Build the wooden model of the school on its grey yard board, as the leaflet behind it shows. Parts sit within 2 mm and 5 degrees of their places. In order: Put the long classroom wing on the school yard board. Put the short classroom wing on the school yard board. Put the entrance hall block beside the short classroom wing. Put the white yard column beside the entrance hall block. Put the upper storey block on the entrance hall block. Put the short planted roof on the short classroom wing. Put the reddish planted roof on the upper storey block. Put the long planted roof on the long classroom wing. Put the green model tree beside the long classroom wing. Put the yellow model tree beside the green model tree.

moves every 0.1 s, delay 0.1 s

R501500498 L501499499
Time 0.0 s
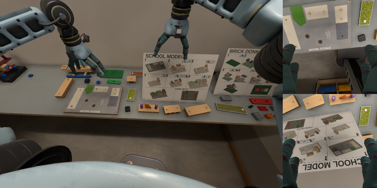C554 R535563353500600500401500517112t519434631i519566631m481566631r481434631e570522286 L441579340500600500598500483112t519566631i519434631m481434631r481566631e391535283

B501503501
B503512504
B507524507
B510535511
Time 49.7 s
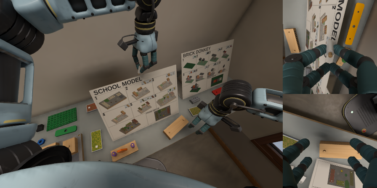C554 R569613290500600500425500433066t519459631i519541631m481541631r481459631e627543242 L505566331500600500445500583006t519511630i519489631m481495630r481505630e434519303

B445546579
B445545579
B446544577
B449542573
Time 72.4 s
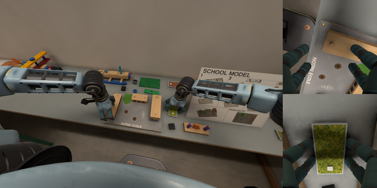C554 R553643325500600500597500476050t518468631i519534631m481534631r481467631e605556277 L460621309500600500486500599069t519542631i519457631m481457631r481543631e391543286

Rt500509498i500483497m500483497r500516497
Rt500519495i500467490m500468491r500531491
Rt500527491i500458482m500458483r500541483
R500500499i500459483
Rm500460483
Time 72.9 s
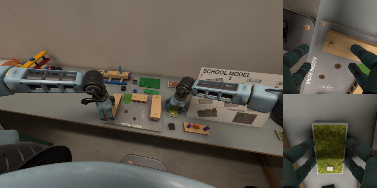C554 R553643325500600500597500476046t519469630i519532631m481531631r481469631e604556277 L460621309500600500486500599069t519542631i519457631m481457631r481543631e391543286

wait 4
R500501499
hold
hold
R501493499
R501484499
R500465500
R498450498500501500500
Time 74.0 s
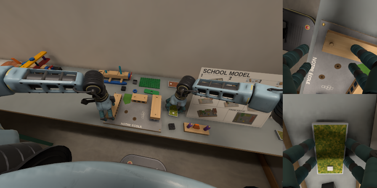C554 R553638325500600500597500476046t519469630i519532631m481531631r481469631e605554276 L460621309500600500486500599069t519542631i519457631m481457631r481543631e391543285

R487441493500508500500
R473443486500516500500e497474502
R455458478500525500500e485478511
R442475471500532500500
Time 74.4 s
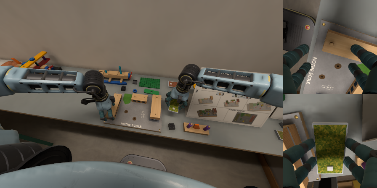C554 R546620322500600501593500462046t519469630i519532631m481531631r481469631e605546277 L460620309500600500486500599069t519542631i519457631m481457631r481543631e391543286

R433489466499538500500
R431495466499541500500
R429499472499543501500
R429500483500544501500
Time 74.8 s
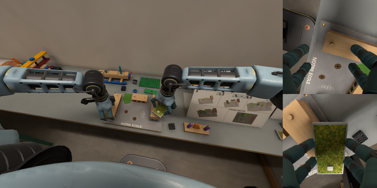C554 R524617311501600500567499426046t519469630i519532631m481531631r481469631e593544285 L460620309500600500486500599069t519542631i519457631m481457631r481543631e391543286

R437500508500545501500
R448499533500544501500
R463500556500542501500
R475502567500540501500
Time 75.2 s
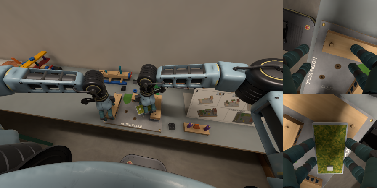C554 R505618318501600499524499403046t519469630i519532631m481531631r481469631e575546291 L460620309500600500486500599069t519542631i519457631m481457631r481543631e392543286

R484511567501535501500
R489519559501529501500
R494524541502520500500
R498523524
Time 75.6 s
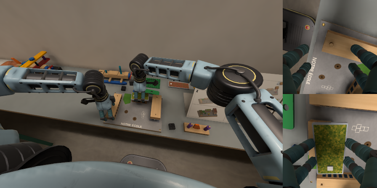C554 R500623338500600498489498401046t519469630i519532631m481531631r481469631e559552292 L461620309500600500486500599069t519542631i519457631m481457631r481543631e392543285

R501516510502505500500
hold
hold
hold
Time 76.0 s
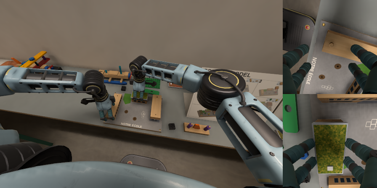C554 R500627341500600499484499401046t519469630i519532631m481531631r481469631e556555292 L461620309500600500486500599069t519542631i519457631m481457631r481543631e391543286

R501499500501500500500
hold
R501500499
R501502499501499501500
R502503499
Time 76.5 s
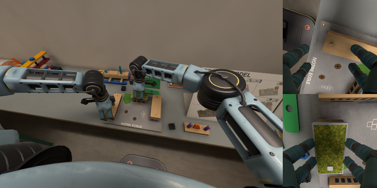C554 R500627341500600500484500401046t519469630i519532631m481531631r481469631e557555292 L461620309500600500486500599069t519542631i519457631m481457631r481543631e391543285

R502503499
R501503499t499525492i501459482m501460482r501539483
R501503499i501459482m501460482r501539483
R501503499i501460482m501460482r501539483
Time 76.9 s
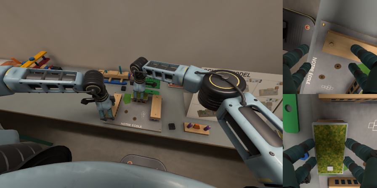C554 R500628341499600500485500401046t518469630i519532631m481531631r481469631e557556292 L461620309500600500486500599069t519542631i519457631m481457631r481543631e391543285

Ri501460483m501460483r501539484
R501501499i501460483m501460483r501539484
Ri501460483m501460483r501539484
Ri501460483m501460483r501539484
Ri501460483m501460483r501539484
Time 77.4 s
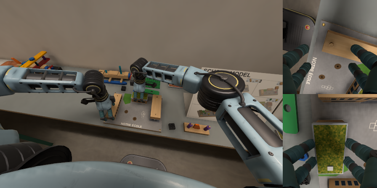C554 R500629341499600500485500401046t518469630i519532631m481531631r481469631e557556292 L461620309500600500486500599069t519542631i519457631m481457631r481543631e391543286

Ri501460483m501460483r501539484
Ri501460483m501460483r501539484
Ri501460483m501460483r501539484
R501498498i501460483m501460483r501539484
hold
hold
R501499499
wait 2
R501501498
R501502498
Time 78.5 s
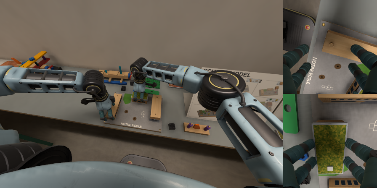C554 R500629341499600500485500401046t518469630i519531631m481531631r481469631e557556292 L461620309500600500486500599069t519542631i519457631m481457631r481543631e391543285

R501504498
R501504499
hold
hold
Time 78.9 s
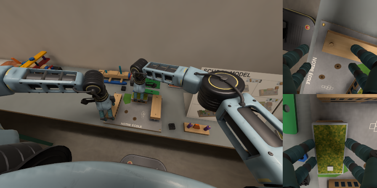C554 R500630341499600500485500401046t518469630i519531631m481531631r481469631e557557292 L461620309500600500486500599069t519542631i519457631m481457631r481543631e391543285

hold
Rt500513497i501478494m501478494r501521494
R501500499500500500500t500501500i500501500m500501500r500501500
Rt500498500i500502500m500502500r500498500
Rt500496500i500504500m500504500r500496500
Rt500494500i500505500m500505500r500494500
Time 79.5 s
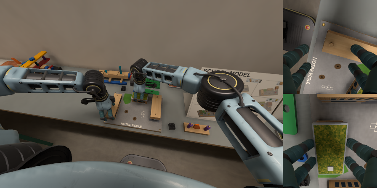C554 R500630341499600500485500401052t518467630i519535631m481535631r481467631e557557292 L461620309500600500486500599069t519542631i519457631m481457631r481543631e391543286

Rt500493500i500505500m500505500r500493500
Rt501496500i500503500r500496500
Rm500501500
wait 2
R502492497t500498501i500503500m500502500r500498500
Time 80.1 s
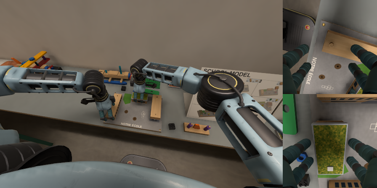C554 R500630341499600500485500401061t519461630i519538631m481539631r481461631e557557292 L461620309500600500486500599069t519542631i519457631m481457631r481543631e391543285

R504484493
R510474480
R516470463 L502499499500501500500
R524472447m500501500r500499500 L507497501500504500500
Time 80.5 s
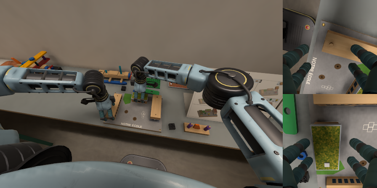C554 R503624336499600501485501401066t519459631i519541631m481540631r481460631e564552292 L461620309500600500486500599069t519542631i519457631m481457631r481543631e392543285

R530478435e555474492 L514494505500510500500
R533484429 L526490511500523500500
R534488426 L538487518500536500500
R534489426498500499500 L546484522500546500500
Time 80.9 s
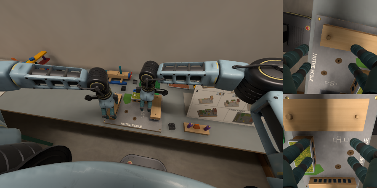C554 R512617315499600502485502401066t519459631i519541631m481541631r481459631e583544289 L467618313500600500507500600069t519542631i519457631m481457631r481543631e397541292

R533490426 L548484522500548500500e544486533
R532490429 L540486518500538500500
R529490433 L529489512501526499500
R523492447 L517493506501514499500
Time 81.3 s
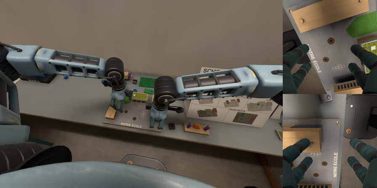C554 R522614292499600502485501401066t519459631i519541631m481541631r481459631e596539282 L480613319499600499551501586069t519542631i519457631m481457631r481543631e410537301

R516495461
R509497478
hold
hold
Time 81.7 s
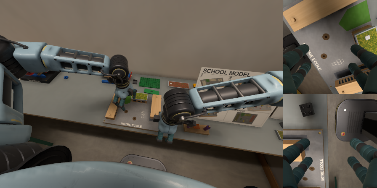C554 R527612282500600501485501401066t519459631i519541631m481541631r481459631e601538279 L483612320500600500556500583069t519542631i519457631m481457631r481543631e411536302

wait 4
R500500499
hold
hold
B502497500
R500500499 B507490501
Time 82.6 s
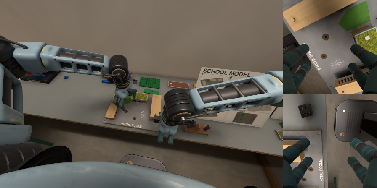C554 R527613282500600500485500401066t519459631i519541631m481541631r481459631e601539279 L483612320500600500556500583069t519542631i519457631m481457631r481543631e412536302

B514478501
R503501500 B521467502
L505500501 B526458502
B531451503
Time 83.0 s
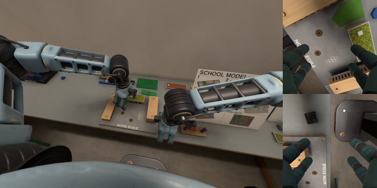C554 R528613282500600500485500401066t519459631i519541631m481541631r481459631e605539280 L483613320500600500556500583069t519542631i519457631m481457631r481543631e416536304

B533447503
B534446503
B533447503
B531451503
